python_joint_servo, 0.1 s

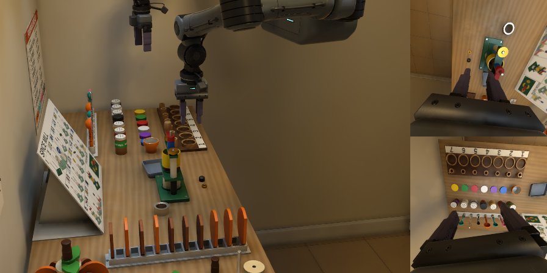R joints -13 120 -12 110 -54 18 117, 361 -534 344, 0 0 -100, 0 100 0, 94. L joints 92 11 -109 104 -71 -3 78, 394 14 242, 1 -1 -100, 97 -24 1, 38. Torso joints 679. Base. Camera 1014 1463 868, -38 -83 -40, -91 41 1
right.servo_j([-0.233, 2.095, -0.218, 1.928, -0.950, 0.320, 2.035])
right.gripper.move(0.094)
left.servo_j([1.606, 0.198, -1.911, 1.816, -1.233, -0.055, 1.358])
left.gripper.move(0.038)
torso.move(0.679)
base.move(0.000, 0.000, 0.000)

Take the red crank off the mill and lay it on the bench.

right.servo_j([-0.239, 2.092, -0.216, 1.927, -0.948, 0.316, 2.035])
left.servo_j([1.653, 0.155, -1.937, 1.686, -1.206, 0.035, 1.277])
left.gripper.move(0.040)
torso.move(0.681)
